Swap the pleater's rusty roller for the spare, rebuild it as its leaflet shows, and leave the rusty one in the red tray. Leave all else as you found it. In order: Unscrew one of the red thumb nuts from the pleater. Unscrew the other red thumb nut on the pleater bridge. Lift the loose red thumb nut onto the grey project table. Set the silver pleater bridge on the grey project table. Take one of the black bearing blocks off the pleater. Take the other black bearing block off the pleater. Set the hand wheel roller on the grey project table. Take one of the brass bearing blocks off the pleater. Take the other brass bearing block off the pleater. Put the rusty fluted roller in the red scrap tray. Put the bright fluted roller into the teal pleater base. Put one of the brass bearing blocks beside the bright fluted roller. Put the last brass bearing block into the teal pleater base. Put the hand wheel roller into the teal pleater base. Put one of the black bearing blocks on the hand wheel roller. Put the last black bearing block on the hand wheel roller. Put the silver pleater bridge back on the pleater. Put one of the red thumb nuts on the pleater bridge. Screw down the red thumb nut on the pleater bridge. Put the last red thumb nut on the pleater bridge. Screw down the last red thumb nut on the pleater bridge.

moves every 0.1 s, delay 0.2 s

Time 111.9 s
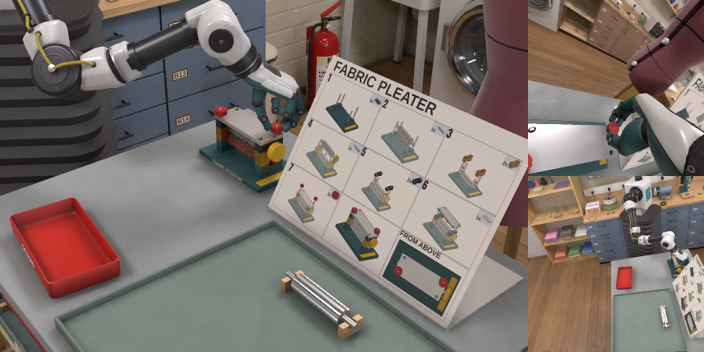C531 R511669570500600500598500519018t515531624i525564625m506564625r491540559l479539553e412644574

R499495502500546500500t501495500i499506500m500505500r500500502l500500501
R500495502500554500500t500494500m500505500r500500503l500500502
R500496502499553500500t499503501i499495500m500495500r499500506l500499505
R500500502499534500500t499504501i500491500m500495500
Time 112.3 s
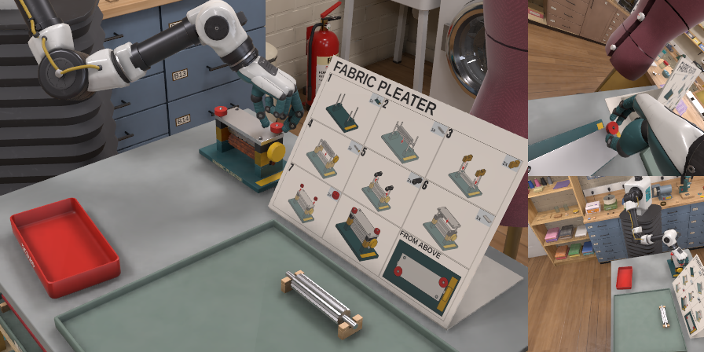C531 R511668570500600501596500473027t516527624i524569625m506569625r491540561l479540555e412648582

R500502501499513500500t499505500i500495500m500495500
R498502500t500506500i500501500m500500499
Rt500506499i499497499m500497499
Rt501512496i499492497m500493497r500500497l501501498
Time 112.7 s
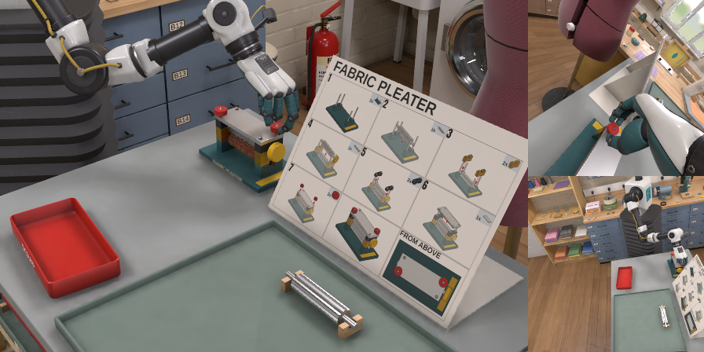C531 R511669571500600500578500437021t515530625i524565626m506566626r490540566l478539559e418651595

Rt501518493i498486496m500489496
R500499501500496500500r500500497l501501497
R499498501500477500500t502517494r500500497
R498498500500456500500t502512497i498492498m500495499l501500498
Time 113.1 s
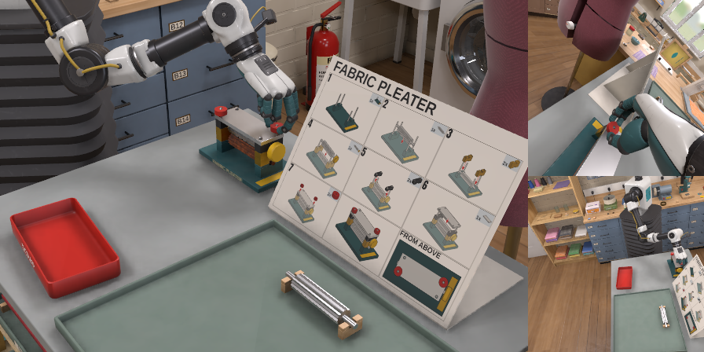C531 R511669570500600500579500439017t515532624i524564625m506564625r490540563l479540557e418651595

R498498500500447500500t502513496m500494498r500500497l500500498
R499498501500447499500t501516495i498490497m500493498l500500498
R499498501501462499500t501518494i498488496m500492497r500501497l500500498
R499497501501484499500t500516495i498489497m500493498r500500498
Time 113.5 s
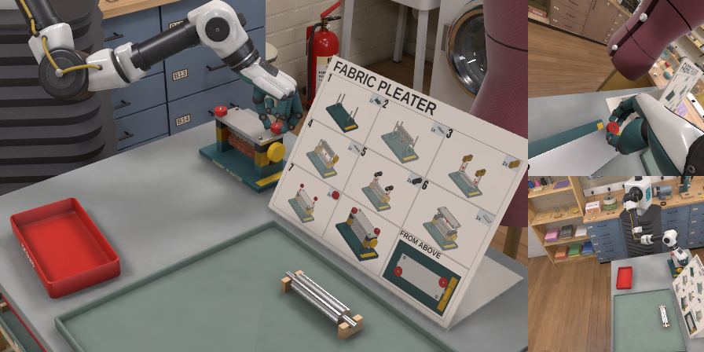C531 R511669570499600499600501496018t516532624i524564626m506564625r490540560l479540555e412648582

Rt500507498i499495499m500497499r500500499
R499498502500501500500t500499500i500501500m500501500r500500502l500500501
R499497502500516500500t500497500i500503500m500503500
R499495502500536500500t500496500i500505500m500505500r500500501
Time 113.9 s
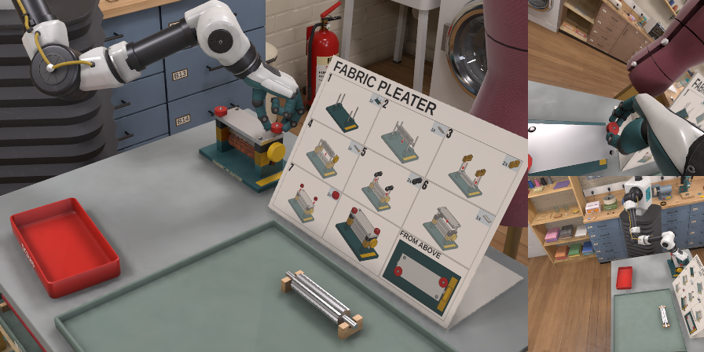C531 R511669570500600500598500519019t516531624i524565626m506564625r490540559l478540553e411644574

R499495502500550500500t500494500i500506500m500506500r500500502l500500502
R500496502500555500500i500504500m500504500l500500503
R500498502499546500500t499505500i500493500m500495500r500500506l501499505
R500501502499525500500t499506500i500492500m500489500
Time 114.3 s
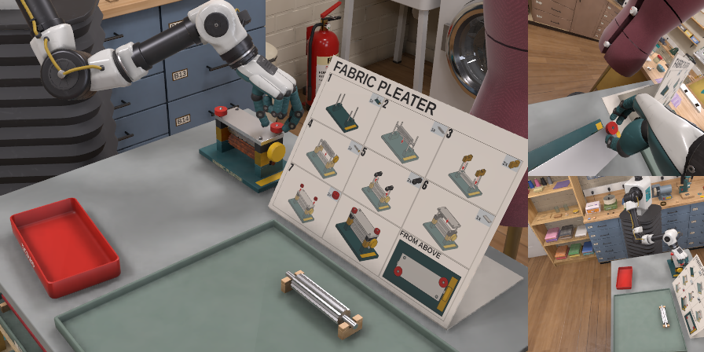C531 R511668570500600501594500465030t516525624i524570626m506570625r490540561l478540555e413649584

R499503500i500493499m500493500
Rt500504500i499498499m500501499
Rt501504499i499496499m500498499
Rt501511497i499493499m500494498r500500498l500501498
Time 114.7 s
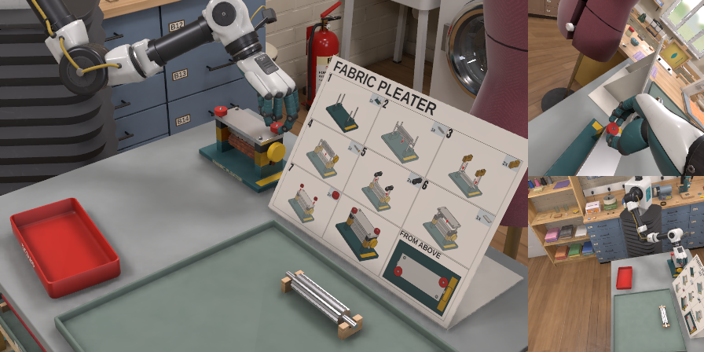C531 R511669570501600500578500437020t515529625i524564626m506564626r490540566l479539560e418651595

Rt502517494i498488497m500489497r500500497l501500497
R499499501500490501500t502518494i498487496m500490496r500500497l501500497
R499499501500468501500r500500497l501500497
R498499501500451500500r500500497
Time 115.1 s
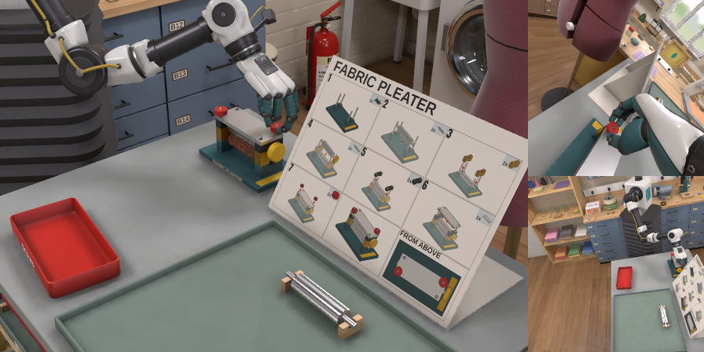C531 R511669570500600500579500439017t515532624i524564626m506564625r490540564l479539557e418652595

R498499501500446499500i498489497r500500497l500500498
R498498501501451499500t501518494r500500497l500500498
R499498501501471500500
R499498502500489500500t500512496i498492497m500494497
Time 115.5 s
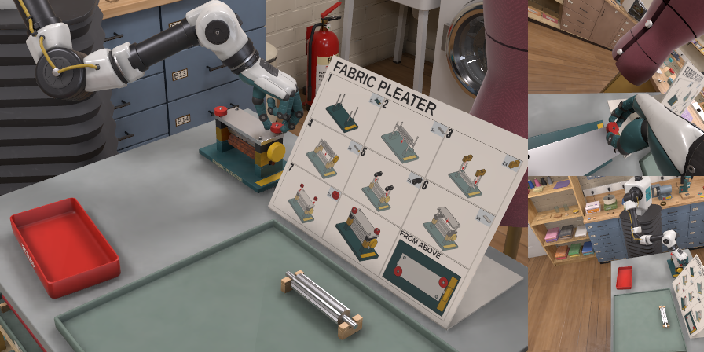C531 R511669570500600500599500510017t516532624i525563626m506563625r490540560l479539554e411645576

Rt500504499i499498499m500498499r500500501
R499498502500505500500t500499500i500502500m500501500l500500501
R499496502500525500500t501497500i500504500m500503500
R499495502500543500500t501495500i500506500m500505500r500500501l500500501
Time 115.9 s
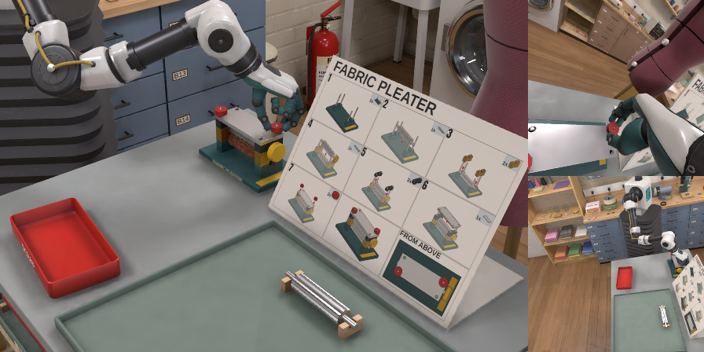C531 R511669570500600500599500517019t515530624i525564626m506564625r491539560l479539554e412644575

R499495502500552500500t500493500i499506500m500506500r500500502l500500502
R500496502500555500500t499503500i499495500m500497500r500501506l500500505
R501499502499538500500t499505500i499494500m500493500
R500502501499516500500i500493500m500490500
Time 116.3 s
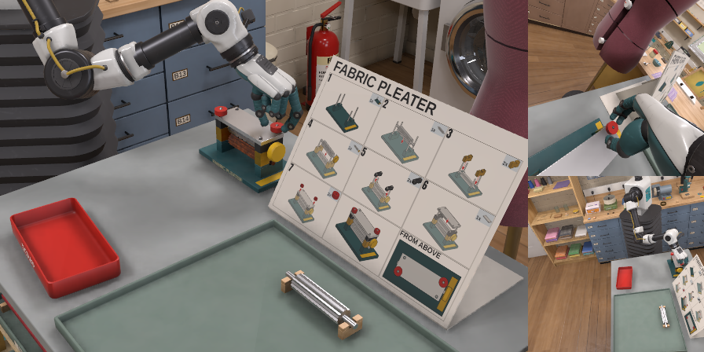C531 R511668570500600501591501458031t516525624i524570626m506570625r491539562l479539555e414650586

R499502500499504500500t500504500i500500499m500501499
Rt500501500i500497499m500499499
Rt501509497i499494498m500496498r499500498l500500499
Rt501515495i498490497m500491497r499500497l501500497
